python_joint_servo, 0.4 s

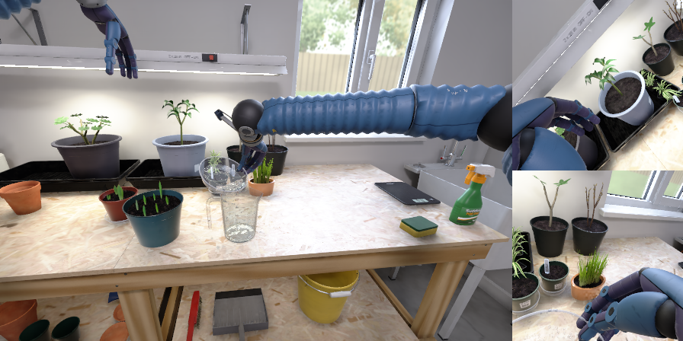R joints 128 31 -107 101 -110 77 -51, 843 -52 196, 33 36 -88, 69 -72 -4, 0, tips 14 38 143, 24 48 144, 6 48 144, -11 46 139. L joints 125 35 -73 71 78 -97 34, 849 268 478, 0 0 -100, -100 0 0, 116, tips 15 27 139, 23 -111 142, 6 -111 142, -10 -112 137. Torso joints 226. Camera 164 -11 444, 93 -13 -35, -13 -99 2
right.servo_j([2.242, 0.540, -1.874, 1.755, -1.917, 1.341, -0.898])
right.gripper.move(0.000)
right.move_thumb(0.014, 0.038, 0.143)
right.move_index(0.024, 0.048, 0.144)
right.move_middle(0.006, 0.048, 0.144)
right.move_ring(-0.011, 0.046, 0.139)
left.servo_j([2.183, 0.607, -1.266, 1.232, 1.353, -1.696, 0.586])
left.gripper.move(0.116)
left.move_thumb(0.015, 0.027, 0.139)
left.move_index(0.023, -0.111, 0.142)
left.move_middle(0.006, -0.111, 0.142)
left.move_ring(-0.010, -0.112, 0.137)
torso.move(0.226)

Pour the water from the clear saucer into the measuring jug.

right.servo_j([2.238, 0.569, -1.867, 1.797, -1.965, 1.328, -0.799])
right.move_thumb(0.018, 0.075, 0.134)
right.move_index(0.018, 0.025, 0.131)
right.move_middle(0.005, 0.035, 0.136)
right.move_ring(-0.010, 0.039, 0.135)
